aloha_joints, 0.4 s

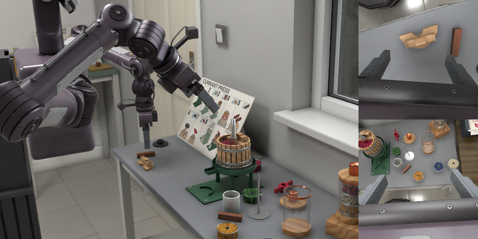R joints 69 124 -21 136 -71 35 -56, 351 -359 435, 63 14 -77, 14 -99 -7, 110. L joints 112 64 -125 123 -73 1 133, 375 272 105, -2 -1 -100, 24 97 -1, 95. Torso joints 690. Base. Camera -62 -1411 769, 30 90 -32, 94 -34 -5
[1.963, 1.120, -2.184, 2.155, -1.268, 0.016, 2.314, 0.86, 1.210, 2.157, -0.374, 2.369, -1.239, 0.616, -0.980, 1.00, 0.690, 0.000, 0.000, 0.000]

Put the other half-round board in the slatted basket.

[1.860, 1.090, -2.172, 2.064, -1.252, 0.044, 2.614, 0.86, 1.212, 2.158, -0.375, 2.370, -1.239, 0.616, -0.980, 1.00, 0.690, 0.000, 0.000, 0.000]
